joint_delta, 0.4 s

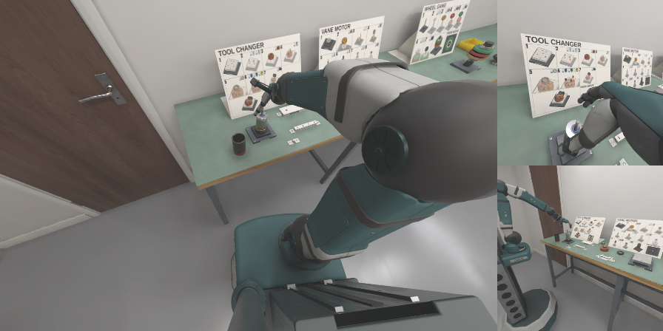R joints -3 -2 125 11 42, 558 59 1037, 24 41 -88, 87 -49 1, 85, tips 15 -4 124, 24 96 126, 6 97 125. Torso joints 546. Base. Camera 9 166 1483, 52 -5 -85, -10 -99 0

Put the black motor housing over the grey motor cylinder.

R418441568500487493t500503500i500499500m500497500 B500500500
